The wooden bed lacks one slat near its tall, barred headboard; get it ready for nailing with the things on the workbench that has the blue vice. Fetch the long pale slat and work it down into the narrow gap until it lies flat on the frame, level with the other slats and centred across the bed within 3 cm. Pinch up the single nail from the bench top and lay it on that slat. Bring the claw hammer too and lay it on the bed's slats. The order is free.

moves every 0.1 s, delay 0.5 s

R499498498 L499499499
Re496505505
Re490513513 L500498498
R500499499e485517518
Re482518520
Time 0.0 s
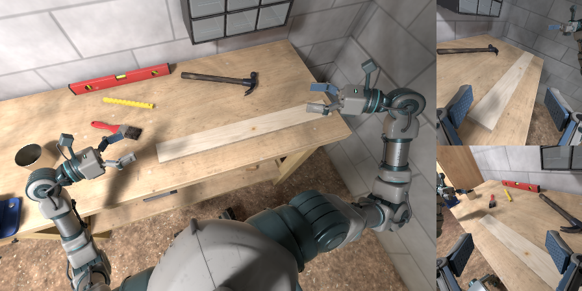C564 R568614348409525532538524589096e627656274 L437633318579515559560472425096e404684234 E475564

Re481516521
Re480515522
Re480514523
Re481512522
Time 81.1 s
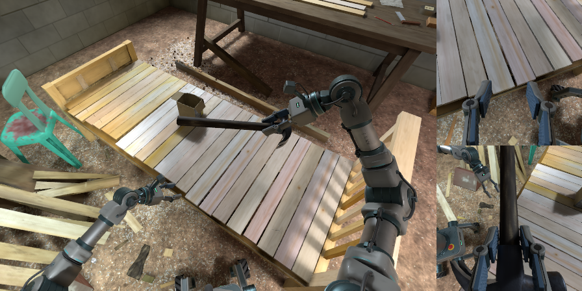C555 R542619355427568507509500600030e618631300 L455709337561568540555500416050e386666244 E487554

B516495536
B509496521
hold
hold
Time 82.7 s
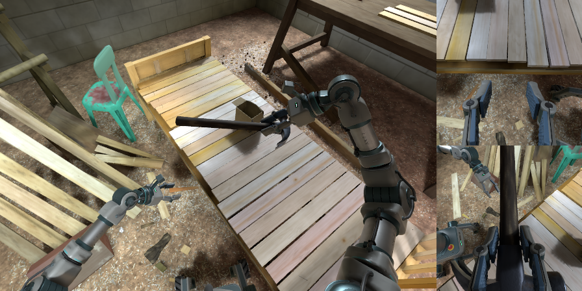C555 R541620355427568507509500600030e617631300 L454709338561568540555500416050e385666244 E487554

R506552500500504499500
R506551500500504499500
R506551500500505500500
R507551500500505500500
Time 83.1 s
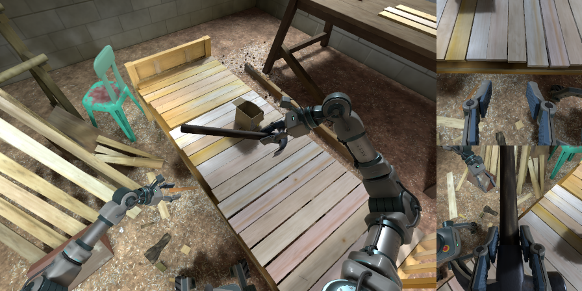C555 R542635356427568510514500599030e621637294 L454709338561568540555500416050e385666244 E487554

R507552500500505499500
R506552501500505499500
R506551501500504499500
R507551500500504499500
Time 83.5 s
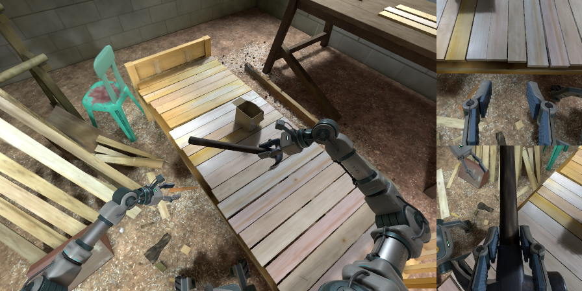C555 R545658357429568515520500598030e626643285 L454709338561568540555500416050e385666244 E487554

R506551500500505499500
R506552501500505499500
R505552501500505499500
R506551501500505500500
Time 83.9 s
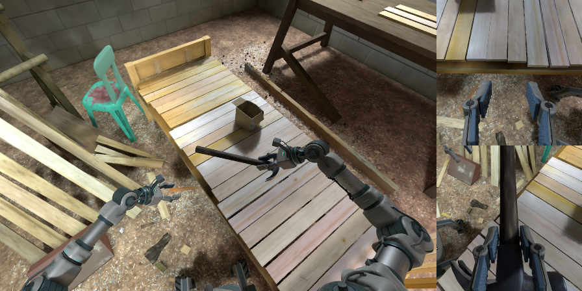C555 R548682357430568520527500596030e627649279 L454709338561568540555500416050e385666244 E487554

R506551501500505499500
R506551501500505499500
R505551501500505499500
R506550501500505499500
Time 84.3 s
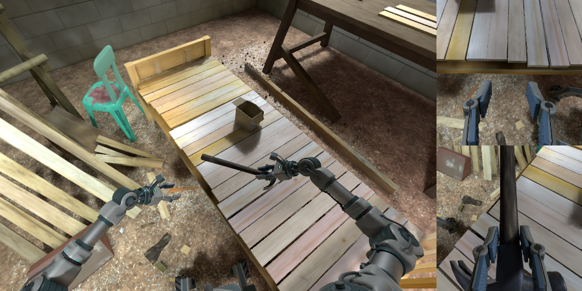C555 R551706358432569524533500594030e625657275 L454709338561568540555500416050e385666244 E487554

R505547500500504499500
R504540500500503500500
R502532501500503500500
R501522501
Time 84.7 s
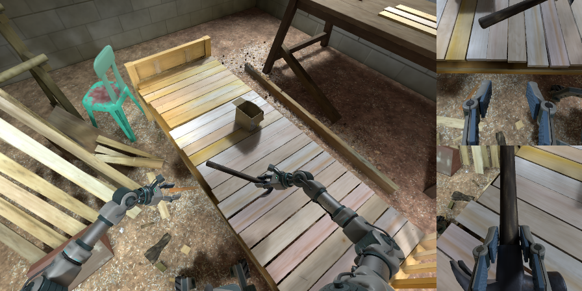C555 R554730359434569529540500592030e618667273 L454709338561568540555500416050e385666244 E487554

R500515500
R499509500
R499506499
R499503499
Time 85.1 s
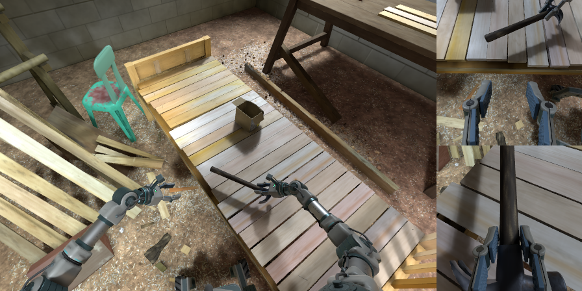C555 R556752360435569532545500589030e608677273 L454709338561568540555500416050e385666244 E487554

R500501499
hold
hold
hold
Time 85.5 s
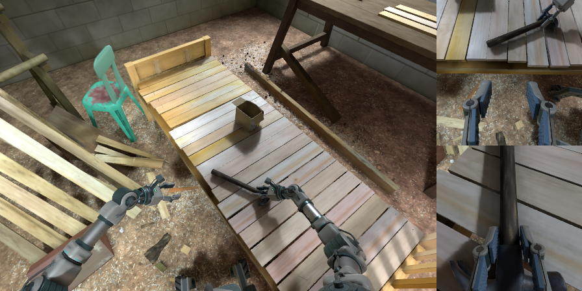C555 R557761360436569533546500589030e601681274 L454709338561568540555500416050e385666244 E487554

R500498499500500500519
hold
hold
hold
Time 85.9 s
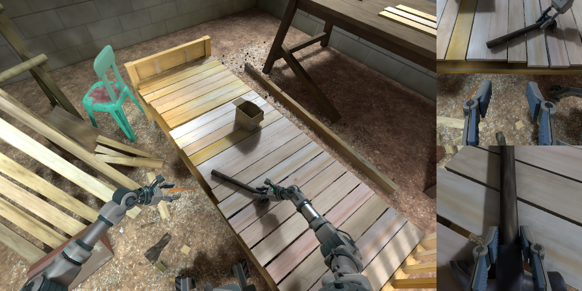C555 R557763360436569533546500589030e600682275 L454709338561568540555500416050e385666244 E487554

R499500498
hold
R499497499
R500494499
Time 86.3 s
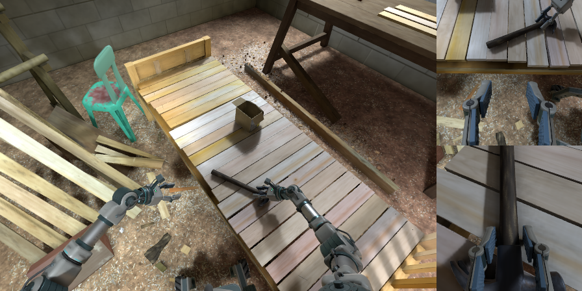C555 R557763361436569534546500589046e600682275 L454709338561568540555500416050e385666244 E487554

R500489499
R500483499
R499476500501500500520
R498469500
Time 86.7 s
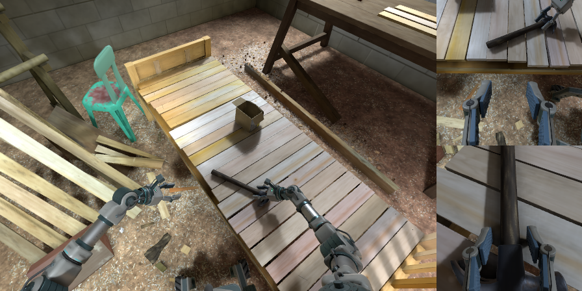C555 R557763360436569533546500589050e600682275 L454710338561568540555500416050e385667244 E487554

R498463501500500500500
R497459503
R496455504
R496453505
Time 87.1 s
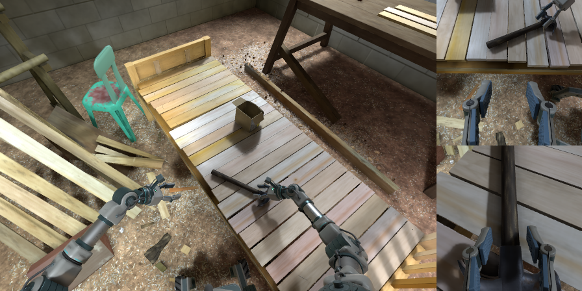C555 R557758360436569534547500589050e603680274 L454709338561568540555500416050e385666244 E487554

R496456504
R496461504
R496469503
R497478502
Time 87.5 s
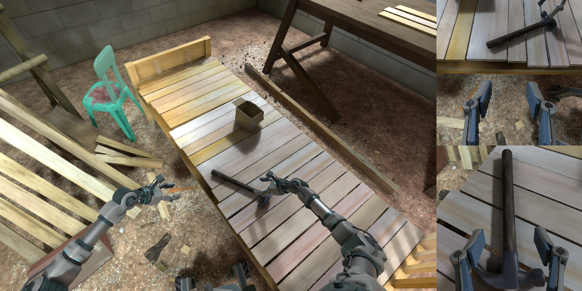C555 R556742362437569534547499588070e612673273 L454709338561568540555500416050e385667244 E487554

R498487500
R499494499500500500500
R499498499
hold
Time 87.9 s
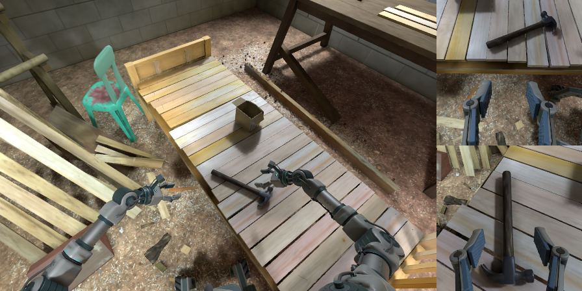C555 R555725364437569534547499588070e619665275 L454709338561568540555500416050e385667244 E487554

hold
hold
hold
hold
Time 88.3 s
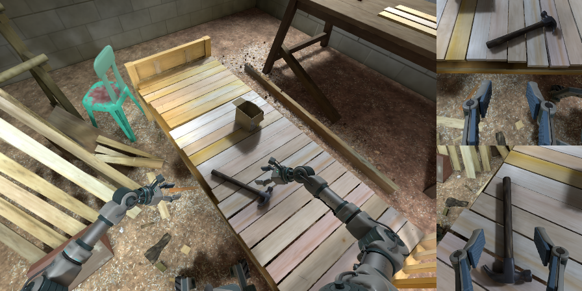C555 R554720364436569534547500588070e621662276 L454709338561568540555500416050e385666244 E487554

hold
hold
hold
hold
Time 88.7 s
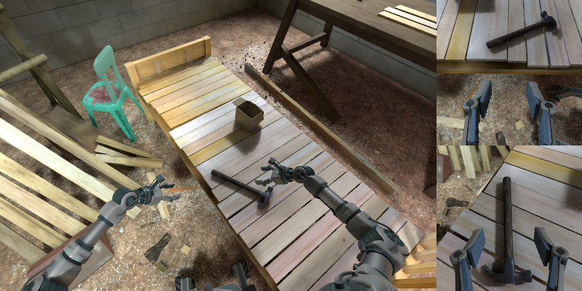C555 R554721364436569534547500588070e621662276 L454709338561568540555500416050e385666244 E487554

hold
hold
hold
hold
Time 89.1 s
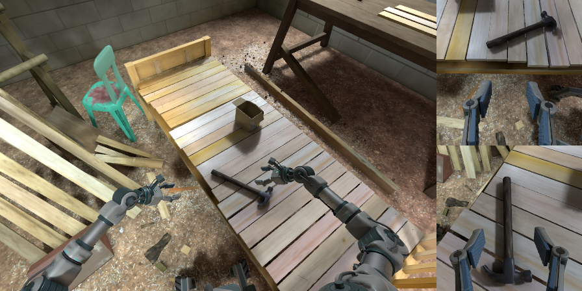C555 R554721364436569534547500588070e621662276 L454709338561568540555500416050e385666244 E487554

done
